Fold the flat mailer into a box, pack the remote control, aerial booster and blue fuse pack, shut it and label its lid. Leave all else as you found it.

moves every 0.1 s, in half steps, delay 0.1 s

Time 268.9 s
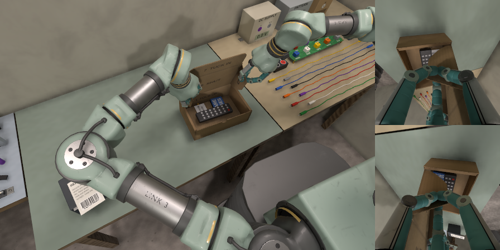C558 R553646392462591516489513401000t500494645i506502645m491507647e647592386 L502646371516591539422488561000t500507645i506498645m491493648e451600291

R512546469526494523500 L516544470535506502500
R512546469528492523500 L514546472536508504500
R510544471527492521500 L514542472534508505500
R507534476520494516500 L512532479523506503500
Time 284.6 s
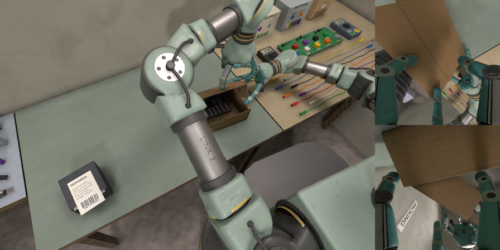C558 R548660400409510459524432430142t500418647i572541647m429541647e657642381 L536629381498600504461496592085t500551646i544475647m456475647e490575326

R486496485 L509518465518500508500
R490496484 L509524459521500510500
R495496487 L511528459521500510500
L512532461518500506500i501499500
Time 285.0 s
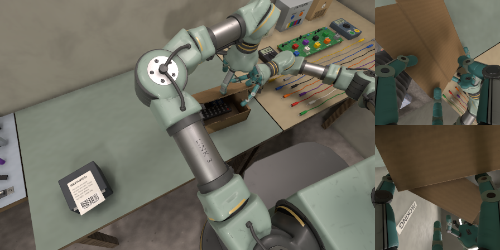C558 R545660398410510459524432431142t500418646i572541647m429541647e656643381 L538632376494599513461485591085t500551646i543475647m455475646e486576324

Ri498501500 L509538467513500505500
L507544474i501498500m500498501
Ri494502501 L504548483502500500500
Ri492501502 L500552492496500499500m500498501
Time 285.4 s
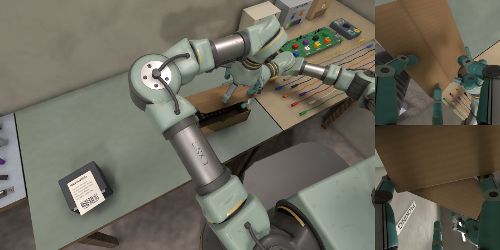C558 R546661397410510459524433430142t500417646i578540644m429541647e656643381 L539638372491597521462478590085t500551646i544476646m456475646e484579324

Ri490501503 L496552501491498498500
Rt500501501i489501504 L492550510489500496500i501498500m500498501
R502494498497494497500i488501504 L490544519487500495500i501498500
R506494499497486497500t500502501i487502504 L486538521484500493500
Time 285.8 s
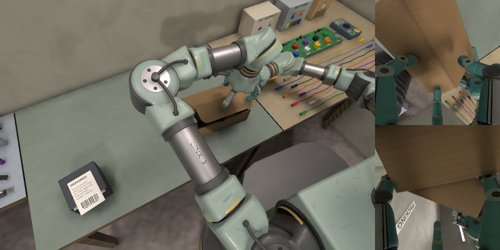C558 R545661398410510458525433430142t500416646i577539644m429541647e655643381 L539645372493598516461482590086t500551646i544474646m456474646e483584326

R509494502497476497500t500503501i486502504 L487532523482500494500m500500501
R513496505498470498500i486503504 L486526521480500492500
R513496505498470498500t500504501i486502504 L488524521480500492500i501501501m500502501
R513496503496474499500t500504502i488502504 L488524519482500492500i501502501m501503500
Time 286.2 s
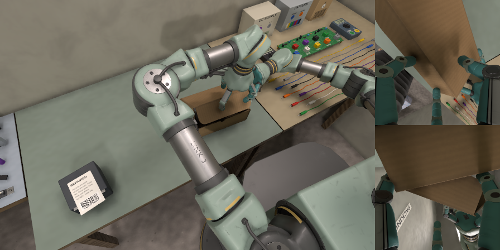C558 R547661398415511448533433433142t500416646i571542646m429541647e648641383 L538649375497600506461493592088t500551646i544472646m455471647e484588328

R508494500498482498500t500504502 L491528514487500495500m501504500
L493532508i500504500
Ri505498499 L496536501507500503500m501505500
Rt500505502i509498498 L500540492518500508500i500505500m501506500
